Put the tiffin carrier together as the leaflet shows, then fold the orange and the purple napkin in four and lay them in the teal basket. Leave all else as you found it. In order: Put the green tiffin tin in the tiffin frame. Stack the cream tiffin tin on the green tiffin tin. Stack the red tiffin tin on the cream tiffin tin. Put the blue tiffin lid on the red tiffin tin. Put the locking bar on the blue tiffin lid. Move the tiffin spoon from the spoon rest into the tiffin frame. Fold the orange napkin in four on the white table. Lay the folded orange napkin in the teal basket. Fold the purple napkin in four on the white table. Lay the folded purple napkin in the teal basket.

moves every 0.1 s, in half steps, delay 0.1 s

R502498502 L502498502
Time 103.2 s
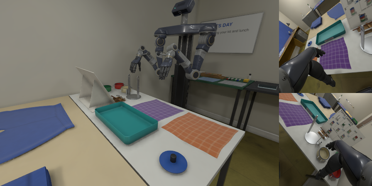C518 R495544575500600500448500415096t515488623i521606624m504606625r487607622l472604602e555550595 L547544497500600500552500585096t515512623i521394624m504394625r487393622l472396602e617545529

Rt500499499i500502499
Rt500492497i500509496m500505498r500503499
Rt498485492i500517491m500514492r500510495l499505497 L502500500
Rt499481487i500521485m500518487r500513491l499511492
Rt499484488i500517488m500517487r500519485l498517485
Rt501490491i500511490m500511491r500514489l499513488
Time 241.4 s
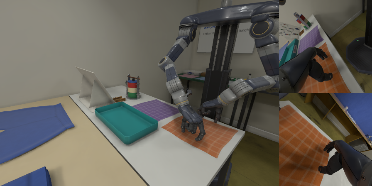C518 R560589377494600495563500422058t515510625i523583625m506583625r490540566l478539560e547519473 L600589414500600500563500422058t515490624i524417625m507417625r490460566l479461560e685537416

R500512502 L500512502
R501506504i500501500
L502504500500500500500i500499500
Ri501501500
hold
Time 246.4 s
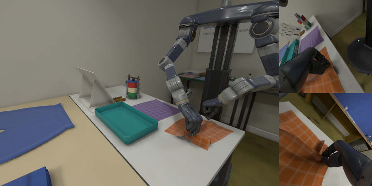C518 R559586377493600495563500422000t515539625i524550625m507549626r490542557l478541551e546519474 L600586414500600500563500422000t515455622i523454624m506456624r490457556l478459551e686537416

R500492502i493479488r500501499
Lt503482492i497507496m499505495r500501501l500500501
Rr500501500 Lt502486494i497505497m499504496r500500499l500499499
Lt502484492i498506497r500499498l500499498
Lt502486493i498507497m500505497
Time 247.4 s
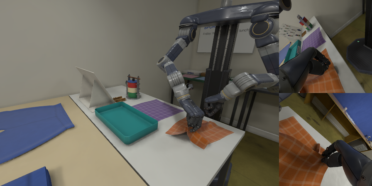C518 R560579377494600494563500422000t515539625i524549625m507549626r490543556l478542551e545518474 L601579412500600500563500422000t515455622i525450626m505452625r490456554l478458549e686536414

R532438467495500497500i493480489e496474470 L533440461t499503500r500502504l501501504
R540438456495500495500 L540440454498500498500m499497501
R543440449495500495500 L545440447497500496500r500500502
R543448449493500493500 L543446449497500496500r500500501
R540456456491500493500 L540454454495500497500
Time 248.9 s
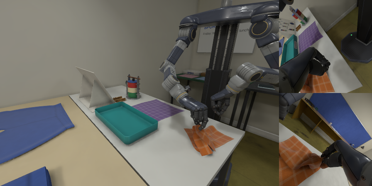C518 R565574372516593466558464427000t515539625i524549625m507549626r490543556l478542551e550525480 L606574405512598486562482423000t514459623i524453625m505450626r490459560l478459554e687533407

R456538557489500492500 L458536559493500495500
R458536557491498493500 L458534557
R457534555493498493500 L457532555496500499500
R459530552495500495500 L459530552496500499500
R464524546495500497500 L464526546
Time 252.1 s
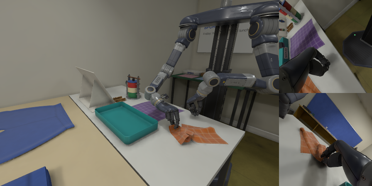C518 R546588394522587456555452432000t515539625i524549625m507549626r490543556l478542551e553532495 L588587428516597480560474425000t514460623i524451625m506449625r490459561l479460555e669537410

R504468485507510523500 L508474499505498505500t500528501i501468501m500474501r500499503l500500502
R505462481510510527500 L510466497507498507500i499479499m500480499r500500502
R507462479510512529500 L509464495509498507500i498489498r500500502l500500502
R504468471508512527500 L509468491509498507500t501503500
R501476465507510523500 L510472486507498505500m500498500r500501501l500500501
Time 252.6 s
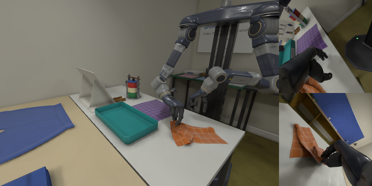C518 R546579389497593463556471423000t515539625i524549625m507549626r490543556l478542551e554533499 L589580427511599487563483424056t514490624i524418626m506418625r490458565l478460558e673538412

R500486460507510519500 L513480480507500505500t501500500r500501501
R500494456507510517500 L514486472505500505500l501501501e517494491
R499498452507508517500 L516492467505498503500
R499498452506508515500e482472448 L515498465505498503500
R497502454504508514500e489472449 L515500463505500503500
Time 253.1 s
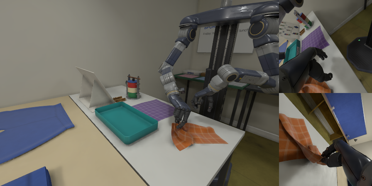C518 R545577377478593471553487416000t515539625i524549625m507549626r490543556l478542551e549529490 L593575420506600493565490424058t515490624i524417626m506417626r490459566l479461559e677537411

R496506456501506510500 L515500463505500503500
R497510462501504506500 L515498463505498503500
R495514466501502504500 L515498463503498504500
R493516467 L515498465503500504500
R493518467 L515500465505500503500
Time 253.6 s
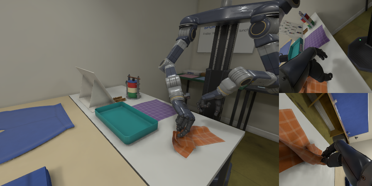C518 R543580365471592474550492414000t515539625i524549625m507549626r490543556l478542551e548522477 L596575409502600497566496425058t515490624i524417626m506417626r490459566l479461559e681536411

R494518471 L514500468505498503500
R496516474 L510498474
R497510482 L510498482
R499504490 L507500491500500502500
R499502496 L502500498
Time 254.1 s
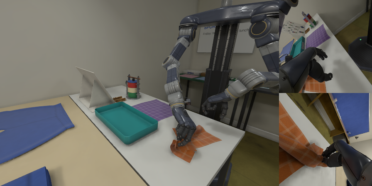C518 R541585358471592474550492414000t515539625i524549625m507549626r490543556l478542551e552517466 L599575402500600499566499425058t515490624i524417626m506417626r490459566l479461559e683535409

hold
R501498504
hold
hold
hold
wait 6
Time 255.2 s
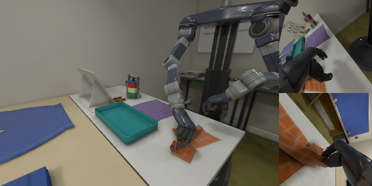C518 R541585357471592474550492414000t515539625i524549625m507549626r490543556l478542551e553516465 L599575402500600500566500425058t515490624i524417626m506417626r490459566l479461559e683535409

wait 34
Rt506544474i494482490m497479485l500500501 Lt500494501i500507500m500508500
Rt503524489i498496497m499495494r500498504l501498502 Li500510500m500510500
Rt500495498i501515500m500516499r500496505l500499504 Lt500495500i500505500m500505500
Rt500481499i500520500m500520499r500498508l500498505 Lt500496500i500504500m500504500
Rt500476500i500521500m499522500 Lt500496500
Rt500485501i499512500m500511500l500500502 Lt500499500m500501500
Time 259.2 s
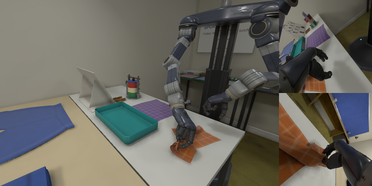C518 R541585357471592474550492414013t515535623i525562625m507563625r490540562l478540555e553516465 L599575402500600500566500425043t515483625i524425626m506425626r490459566l479461559e683535409

Ri499504500r500500502l501500502 Lt500494499i500504499m500503499
Rt500501500m500499500 Lt500498500i500500499m501500500
R501494504t500501500i500499500l501500502
R501486504 Lm500499500
R501474504l500500501 L500498500
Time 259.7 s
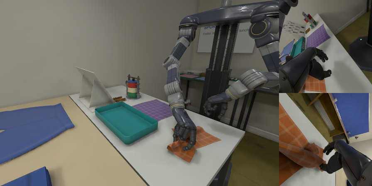C518 R541585357471592474550492414038t515521624i523573625m506573625r490540566l479539558e553516465 L599575402500600500566500425037t515479625i524428625m507427625r490459566l479461559e683535409

R500458502 L499498496500496500500
R501454510502498498500 L496500486500490500500
R504460526505494495500 L490502475500484500500
R507474546511490490500 L485504464500476500500
R509492565516486484500 L479506454500470500500
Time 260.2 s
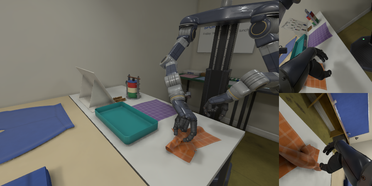C518 R542575360473593475552492415037t515521624i524573625m506573625r490540566l479539559e548517469 L598576398500600500571500430037t515480625i524427625m506427625r490459566l479461559e683535408

R513506579519482481500e479510537 L479508451500468500500
R516514585521480481500e481508535 L478510449500466500500
R514516585523480480500 L480508448498468500500
R514516581522480483500 L481506452498470500500
R514514569518484485500 L484506460500474500500
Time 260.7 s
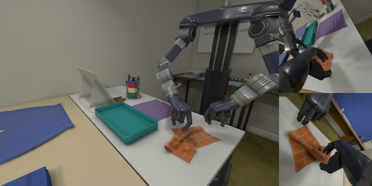C518 R546577380491599489564498423037t515521624i524573625m506573625r490540566l479539559e543520479 L592578384500600500589500454037t515480625i524427625m506427625r490459566l479461559e680534406

R509510549515488490500 L490504473500482500500
R506506529509492493500 L494502485498490502500
R504502514
R501500506502500500500
hold
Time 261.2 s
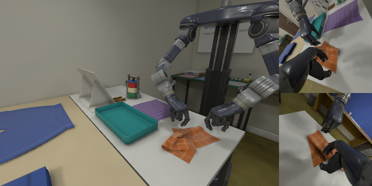C518 R548580392500600499571499430037t515521624i524573625m506573625r490540566l479539559e543521483 L589580377500600500595500468037t515480625i524427625m506427625r490459566l479461559e678534404

hold
hold
L501506504
R502498502 L499518504500498500500
L499530506e498500500
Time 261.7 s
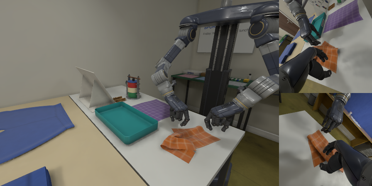C518 R548580392500600500571500430037t515521624i524573625m506573625r490540566l479539559e543521483 L589580377500600500595500468037t515480625i524427625m506427625r490459566l479461559e678534405

L497538507500498500500
L499536504
L499532504
L500522502
L500512502
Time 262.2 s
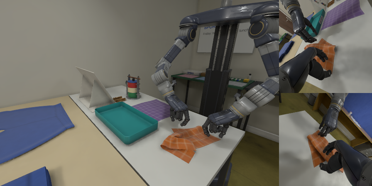C518 R548580392500600500571500430037t515521624i524573625m506573625r490540566l479539559e543521483 L588589378500600500595500469037t515480625i524427625m506427625r490459566l479461559e678535407

hold
L500500502
L502500502
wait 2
L500502502t500500499
L500506502
L502508502
L502508502t500499500
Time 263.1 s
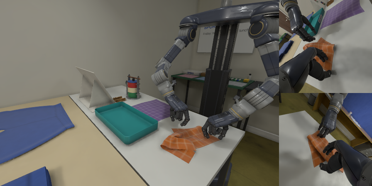C518 R548580392500600500571500430037t515521624i524573625m506573625r490540566l479539559e543521483 L588591378500600500595500469038t515480624i524427625m506427625r490459566l479461559e677535407

Lt501494499i500502500m500502499r500500499l500500499
Lt501488499i500505500m500505499r500500497l500500497
Lt501484497i499507499m500507498
Lt501489498m500506499r500500497l501500497
L504506501500498498500t500496499r500500497
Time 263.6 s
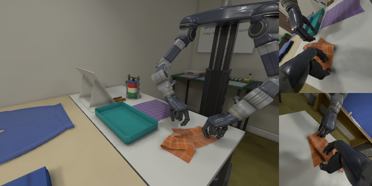C518 R548580392500600500571500430037t515521624i524573625m506573625r490540566l479539559e543521483 L588592378499600500595501469023t516469623i523431624m506432624r490460563l479461557e677535407

L504506501t501487496i499509499m500508498r500500497l500499498
Lt503473488i499516496m499515495r500500497l500499498
Lt504470484i498518494m499516493r500500497l500499498
L502506502t503479489i499514495m499513495l500499498
L502506502t503483491i498515495m500510497r500499498l500499498
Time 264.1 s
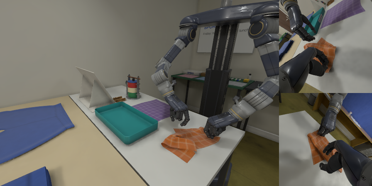C518 R548580392500600500571500430037t515521624i524573625m506573625r490540566l479539559e543521483 L588592378500600500595500470000t517448615i522442622m505447619r490460559l479460553e677535407

Lt498520509i501492503m501490507r500499501l500500501
L502500502500500500500t498514509i501497503m501494507r500500508l500502507
Lt498511507i501498503m500497505
L500502502t499500502m500503501
Lt499496500i500504500m500504500
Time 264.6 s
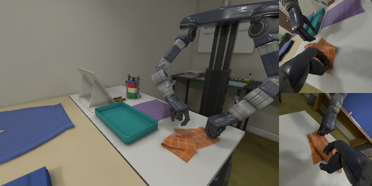C518 R548580392500600500571500430037t515521624i524573625m506573625r490540566l479539559e543521483 L588591378499600501596501470001t516459624i523441625m506446625r491460564l478461558e677535407

Li500505500m500505500
Lt499495500m500505500
Li500505500m500504500
Lt500495500i500505500
Li500506499
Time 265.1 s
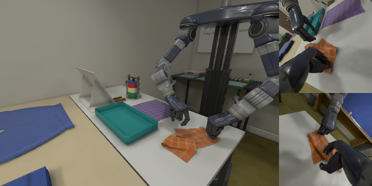C518 R548580392500600500571500430037t515521624i524573625m506573625r490540566l479539559e543521483 L588591378499600500596501470000t515457625i524446626m506451626r490459566l478461559e677535407

Lt500488496i499505498m499505497
Lt502471487i496513494m498513492r500500498l501500498
L502498502t505456475i494519490m497519487r500500497
L500490502t506453471i493522488m497521485l501499497
L500474502t506455471r499500497
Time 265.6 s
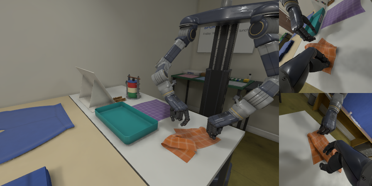C518 R548580392500600500571500430037t515521624i524573625m506573625r490540566l479539559e543521483 L588591378500600500595500470000t516453625i524449626m506454625r491459564l479461558e677535407

L502464502m497520486r499500497l500500498
L502468502r500500497l500500498
L502478502500500498500t499504501i499500500m500496501r500499497l500500498
Lt499506501r500499500l500499500
Lr500500503l500500503
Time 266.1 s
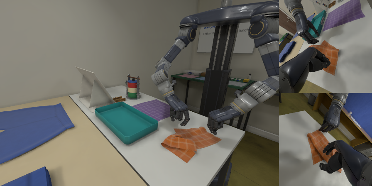C518 R548579392500600500571500430037t515521624i524573625m506573625r490540566l479539559e543521483 L588584378500600500596500470000t516452624i525449626m506453625r490459559l479460554e678535406

Lr500501505l500501504
L500498502t500488495i497508497m500504497r500499498l500499498
Lt500490496i497507497m500503498r500500497l501499498
Lt500494497i498506498m500501499r500500497l501499498
Lt500499499i499504499m499498501r500499497l500499498
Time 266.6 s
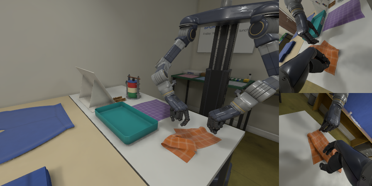C518 R548580392500600500571500430037t515521624i524573625m506573625r490540566l479539559e543521483 L588584378500600500595500470000t516454624i524448626m506453624r490459560l478459554e678535406

Lt500501499i500502499m499497501r500499498
Lr500499500l500501500
Lt500499499i499502499m500498501r500500502l501501502
hold
Rt500493500i500507500m500507500 Lt500500499i500501500m500498502r500501502
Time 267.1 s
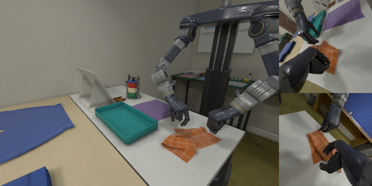C518 R548580392500600500571500430037t515521624i524573625m506573625r490540566l479539559e543521483 L588584378500600500595500470000t516455623i525448626m505452624r490458559l479460554e678535406

R500498502500504500500t500490500i500510500m500511500 L500498502500496500500t499511502i502492502m500487503r500500502l500500502
R500498502500510500500t500491500m500509500 L500498500500490500500t499527502i503477502m500472503r500502503l500501504
R502498500500516500500 L498498498498484500500t499533501i501472500m500471501r500502504
R502496498500520500500 L496500501500478500500i499481499m501478499l500501503
R500496500500524500500 L496500501500474500500i497489498r500500502
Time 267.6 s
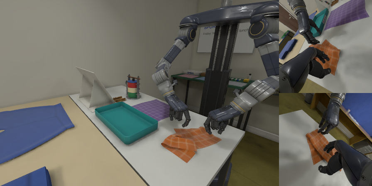C518 R548579392500600500566500425057t515511624i524583625m506583625r490540566l479539559e543522484 L588584377500600500597500477037t515479625i527427628m505426627r490460563l479460558e678536408

R502498500498526500500 L496498499498474502500
R502498500498526500500 L495498497500474500500m500499499r500499501
R500496498500526500500 L495500497500472500500t500499500i499500499m501501499
R502496498500526500500 L494500499500472500500t500499500
R502498500500526500500 L496498499498472500500
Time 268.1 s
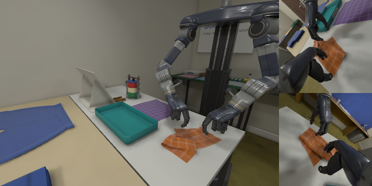C518 R548579391500600500546500411058t515510624i524583625m506583625r490540566l479539559e545526489 L586584377500600501600500502059t515490624i524417626m506416625r490460566l479461560e677539416

R502498500500526500500 L496498499498474500500e496506517
R502496498500526500500 L496500499500474500500
R502496498500526502500 L496500499500472500500
R500496498500524502500 L496500499500474500500
R502498500500522500500 L496498499498476500500
